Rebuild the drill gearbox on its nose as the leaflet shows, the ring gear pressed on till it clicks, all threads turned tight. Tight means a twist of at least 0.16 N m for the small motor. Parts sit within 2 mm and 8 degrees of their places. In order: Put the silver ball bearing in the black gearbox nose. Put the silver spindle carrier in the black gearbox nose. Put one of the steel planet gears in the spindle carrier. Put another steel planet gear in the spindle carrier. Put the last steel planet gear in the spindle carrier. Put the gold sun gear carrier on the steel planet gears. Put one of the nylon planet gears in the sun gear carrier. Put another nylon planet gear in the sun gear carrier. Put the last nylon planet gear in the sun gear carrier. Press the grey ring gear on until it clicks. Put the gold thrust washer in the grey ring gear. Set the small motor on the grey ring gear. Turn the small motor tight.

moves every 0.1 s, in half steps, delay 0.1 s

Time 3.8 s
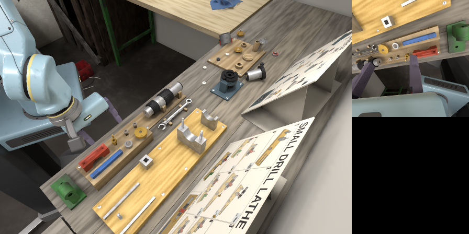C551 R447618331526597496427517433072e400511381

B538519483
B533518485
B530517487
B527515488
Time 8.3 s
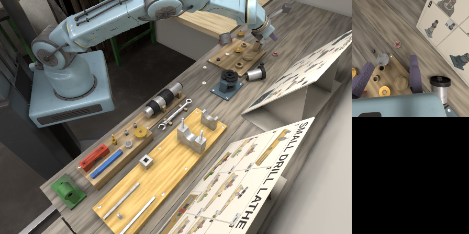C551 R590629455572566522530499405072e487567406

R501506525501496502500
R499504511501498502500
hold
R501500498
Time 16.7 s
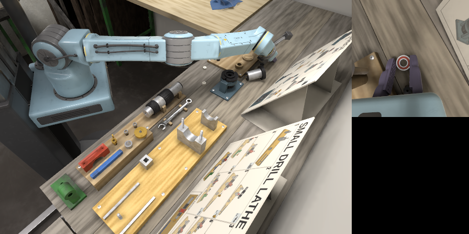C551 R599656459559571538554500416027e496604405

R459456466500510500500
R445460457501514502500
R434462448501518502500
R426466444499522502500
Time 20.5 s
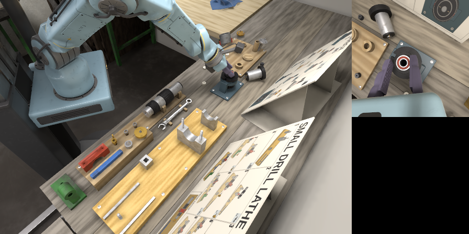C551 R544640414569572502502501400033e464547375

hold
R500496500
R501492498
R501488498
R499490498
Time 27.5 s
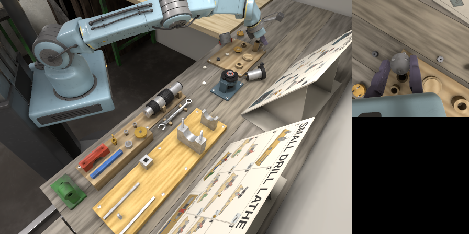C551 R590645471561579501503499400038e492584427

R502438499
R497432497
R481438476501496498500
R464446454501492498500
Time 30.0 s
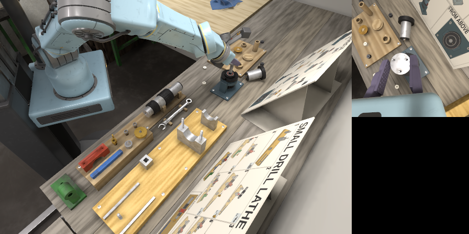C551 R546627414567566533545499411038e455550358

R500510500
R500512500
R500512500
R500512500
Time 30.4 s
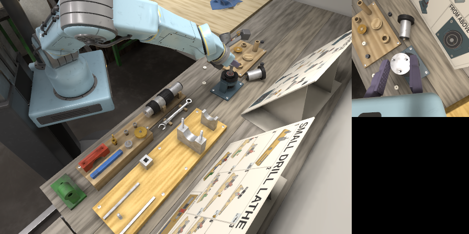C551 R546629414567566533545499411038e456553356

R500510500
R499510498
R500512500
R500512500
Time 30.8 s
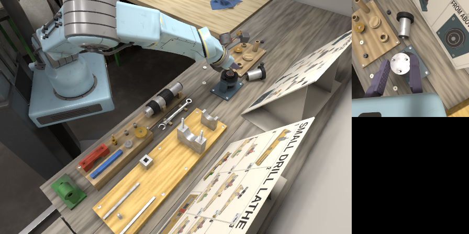C551 R546631414567566533545500411038e457556354

R500510500
R499510498
R500512500
R500512500
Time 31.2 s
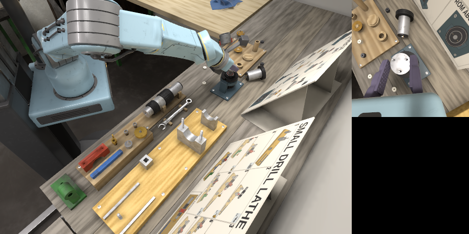C551 R546634414567566533545499411038e457558353

R500510500
R499510498
R500512500
R500512500
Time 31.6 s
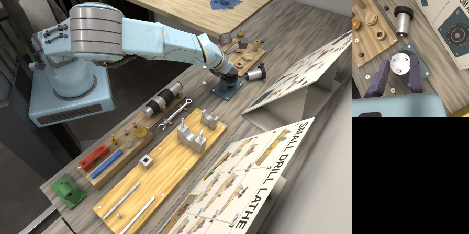C551 R546636414567566533545500411038e459562351

R500510500
R500510500
R500512500
R500510500
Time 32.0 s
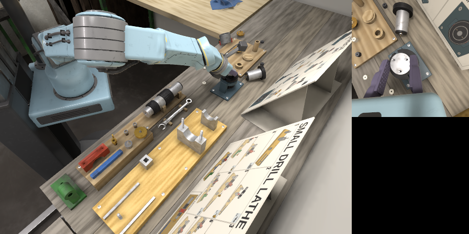C551 R546639414567566533545499411038e459564350

hold
hold
R500500500
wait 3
R500500500500500500510
R500500500500500500507
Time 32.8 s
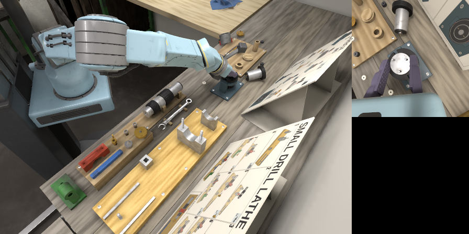C551 R546640414567566533545499411038e459565350

hold
hold
R500496500
R499484498
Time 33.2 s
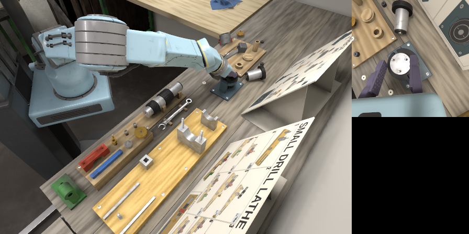C551 R546640414567566533545499411045e459565350

R499472502
R494466522501500502500
R488470545501502504500
R479484568498506507500
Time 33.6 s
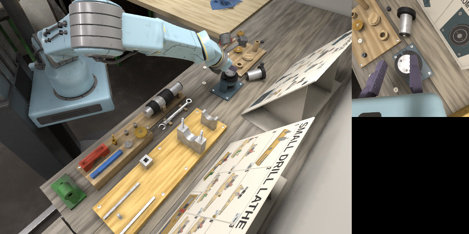C551 R545633419566567533544500410045e459557355

R475500584496508509500
R475512590496510509500e540496553
R475520588497512511500e545504556
R475530588497512511500e547506566
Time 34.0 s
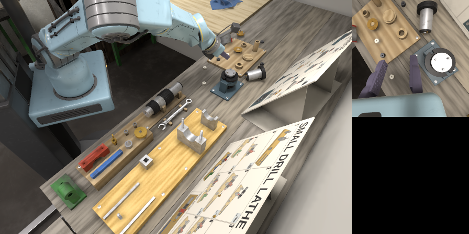C551 R539635437563573526537501407045e466555367

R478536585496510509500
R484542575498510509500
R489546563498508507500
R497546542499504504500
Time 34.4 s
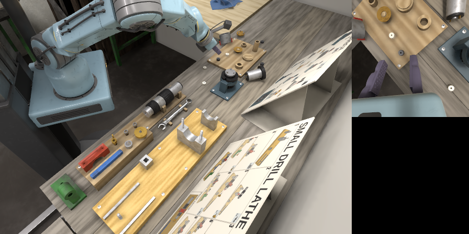C551 R536644453560577520531501405045e476559381

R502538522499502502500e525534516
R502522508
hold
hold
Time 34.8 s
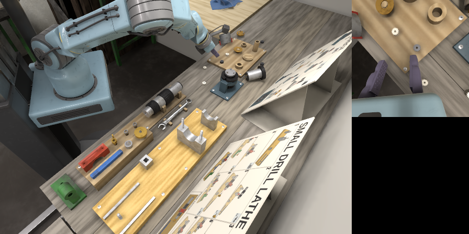C551 R536649456560578519530501405045e480563384

hold
R510498485502502499478
R521498469502504499500
R528502459500508500500
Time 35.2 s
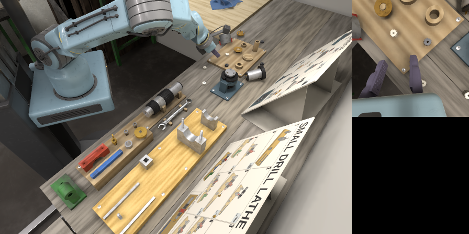C551 R537649454560578519529501404041e480563383

R531508460500512500500
R530512467500510500500
R527518476e507522488
R521520492
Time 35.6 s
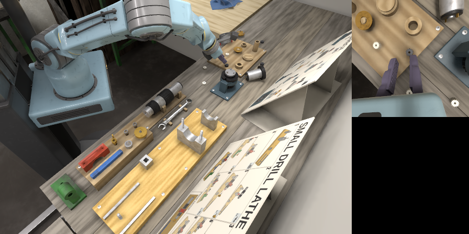C551 R544651446561578515522501402023e480566379

R519524501
R514520504
R509516502
R506508500
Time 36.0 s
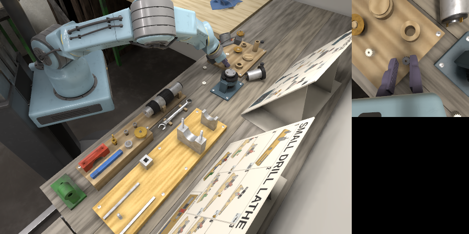C551 R547655446561578515522501403023e482570380

hold
hold
hold
R500500500500502500489
hold
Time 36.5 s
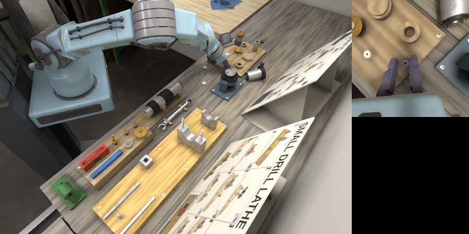C551 R548656446561578515522501402023e482571380

R500500500500500500500
hold
R500496500500500500496
R498490501
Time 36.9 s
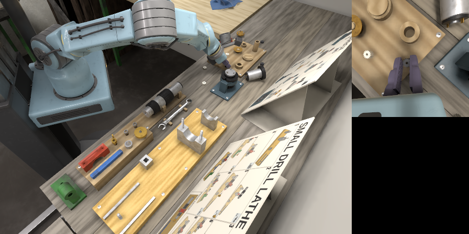C551 R548656446561578515522501402014e482571380

R496476495
R493458483500502500500e480466487
R488444464500506500500
R481436445500512500500
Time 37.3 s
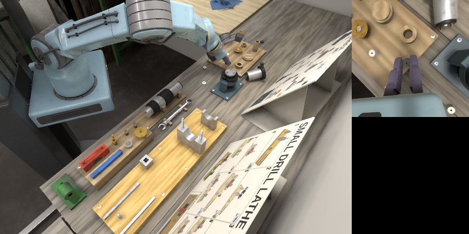C551 R547649444561578514520501402014e480566379

R475436432500516500500
R472440421500518500500e437438468
R473448418500516500500e438448465
R476458420500514500500e443456468
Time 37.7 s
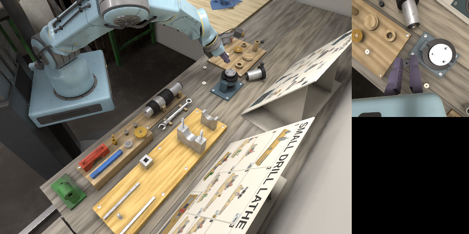C551 R541635426563578506508501400014e465550371

R481478433500512500500e457472472
R493504452e481498476
R501514473e495510483
R501510487
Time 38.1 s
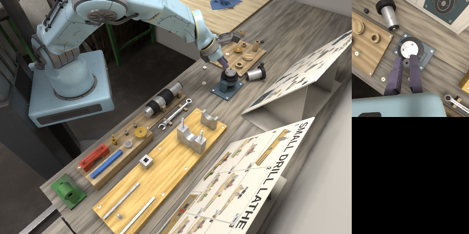C551 R539633415563578503502502400014e459547366

hold
hold
hold
R502502499
R506504500
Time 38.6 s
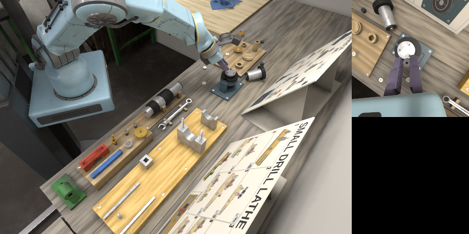C551 R539634415563578503502501400014e459548366

R510506499
R510506499
R508506500
R508506500
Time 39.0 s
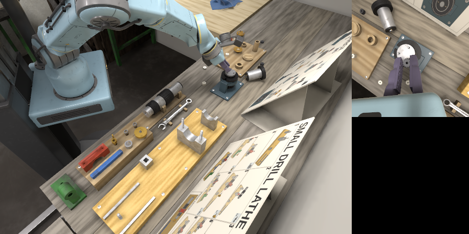C551 R541635415563578503502501400014e461549366

hold
R502504499
R500508500
R500510500
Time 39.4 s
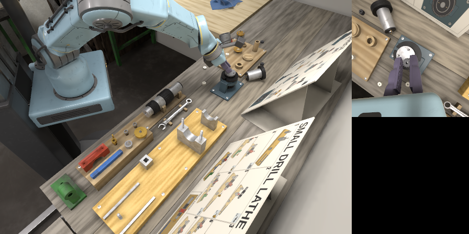C551 R541636415563578503502501400014e461550366

R500510500
R500512500
hold
R500504500
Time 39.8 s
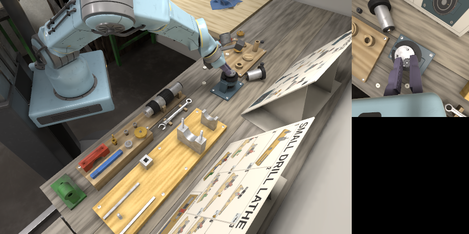C551 R541638415563577503503501400014e462552365

hold
hold
R500500500
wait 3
R500500500500500500510
R500500500500500500509
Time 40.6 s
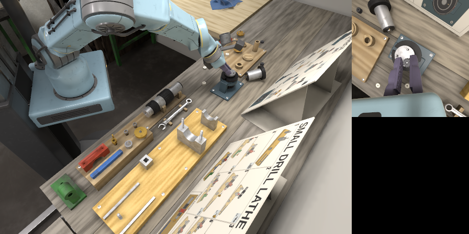C551 R541638415563578503502501400014e462552365

hold
hold
hold
R500490500
R502480499
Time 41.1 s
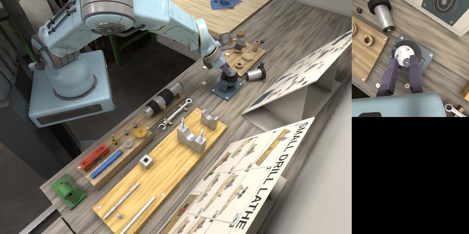C551 R541638415563578503502502400023e462551366

R510468514
R519466532
R534472557500498500500e524496541
R546480576499496498500e540512547
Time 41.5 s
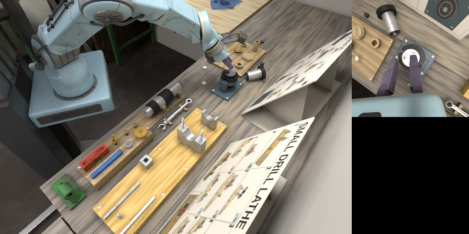C551 R544631419563578503503501400023e463548372

R553492587501494498500e548524555
R554496589501494496500e549528557
R553502587499494496500e551536558
R554506589499494496500e550540561
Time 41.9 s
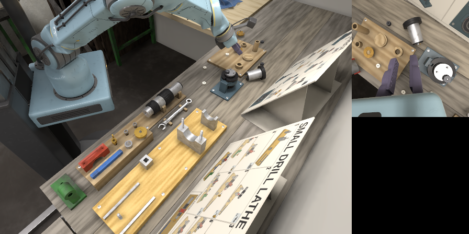C551 R556630438564576506507502400023e474554384

R556510588501494496500e549544563
R555512586501494496500e544546562
R556514588501492496500e543552567
R553518587501492496500e539558566
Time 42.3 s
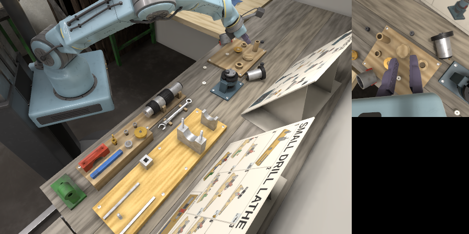C551 R568632457566575509511502401023e484564399

R555522584501494496500
R554528583500494494500
R554532581500494494500
R553538579499494496500
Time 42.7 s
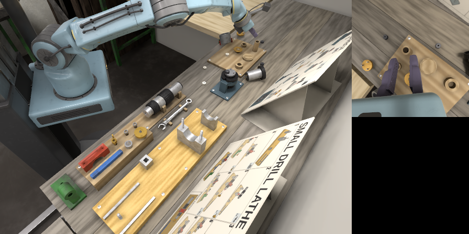C551 R578636474568573512516502401023e490574411

R551546571499494496500
R546552562
R537554542501496498500
R523548525
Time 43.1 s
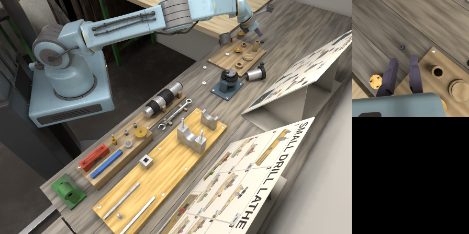C551 R589646489569571514519501402023e494592430

R514530506
hold
hold
hold
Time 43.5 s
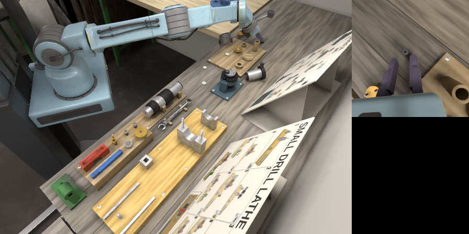C551 R592653493569571515521501402023e494601436

R514514504
R525526510499500498500
R526530511
R520522505
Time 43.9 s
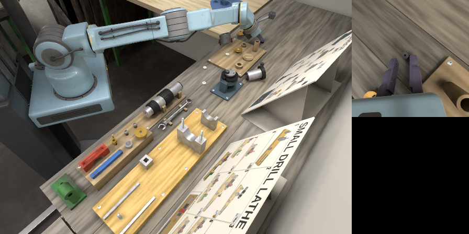C551 R595656494569570515521501402023e492609444

R511516501
hold
hold
hold
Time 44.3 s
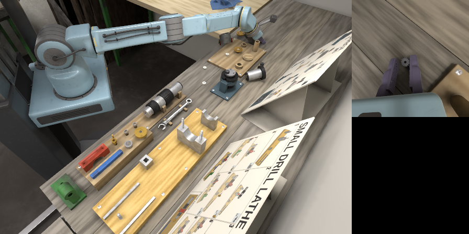C551 R597659495570570516521501402023e490614449

R500500500500500500489
hold
hold
R500500500500500500496
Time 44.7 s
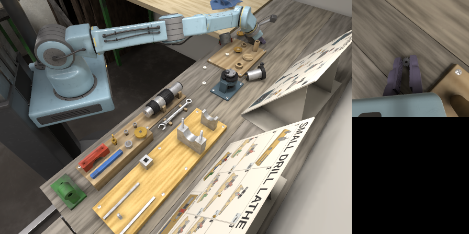C551 R597659495570570516521501402014e490614449

hold
hold
hold
R500496500
R500488500
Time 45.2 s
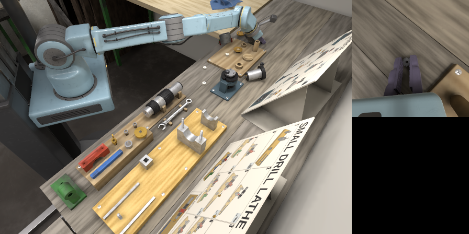C551 R597659495570570516521501402014e490614449

R499474496
R495460491
R489452484
R481456476500498500500
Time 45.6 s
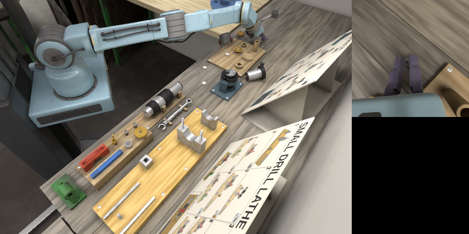C551 R596651493570570515521501402014e492605441

R474462468
R471464462501498502500e505438422
R464464454501496502500e501438413
R456464440500496500500
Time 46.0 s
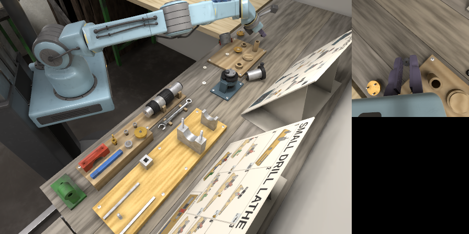C551 R591644486569570516522501403014e494594428

R447466430500494500500
R440470425501494502500
R438474420501494502500
R438478418501494502500e465442404
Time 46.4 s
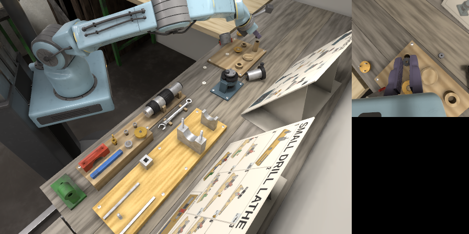C551 R577636468569570519527501404014e489574402

R437482416500494500500e461450405
R437486416500494500500e456454410
R437488416500494500500e451458414
R439490415501494502500e448464417
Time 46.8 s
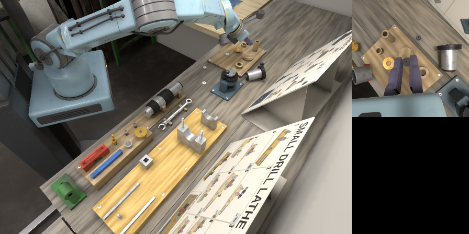C551 R564633450568570523531501405014e480563382

R439492415500494500500e444470418
R439494415500494500500e443476420
R439498415
R444502418500496500500
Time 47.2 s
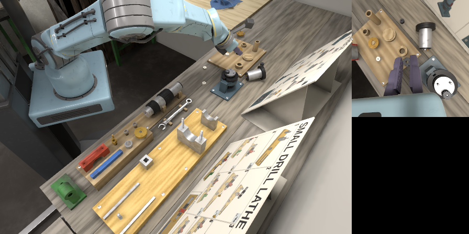C551 R550632431567570525534501406014e467557365

R454506432
R469512448
R483512467
hold
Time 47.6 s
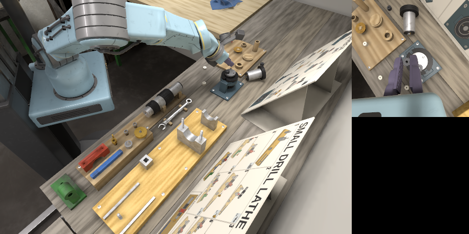C551 R542634419566570526536501407014e459557355

R501502496
R502500499
hold
R502500501
R507502502
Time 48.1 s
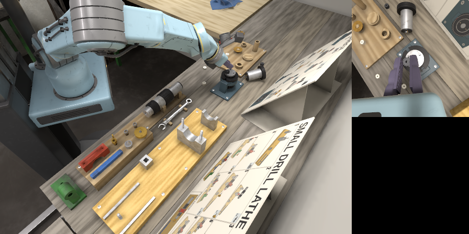C551 R543634419566570526536501407014e459557355

R509504502
R509504504
R509506504e508512498
R507506502
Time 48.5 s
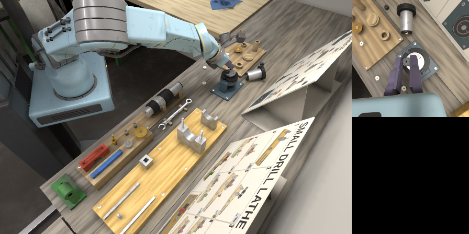C551 R544635420566570526536501407014e461559356

R504506501
R500506500
R500508500
R500510500
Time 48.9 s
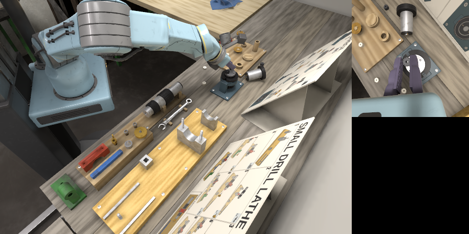C551 R545636420566570526536501407014e461560356

R500512500
R500510500
R500506500
hold
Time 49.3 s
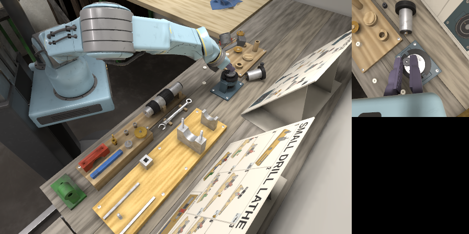C551 R545638420567570526536501407014e462562355

hold
R500500500
hold
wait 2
R500500500500500500510
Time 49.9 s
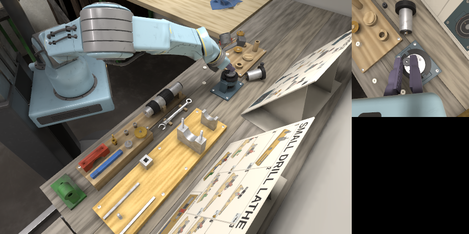C551 R545638420566570526536501407014e462562355

R500500500500500500507
hold
hold
R500498500
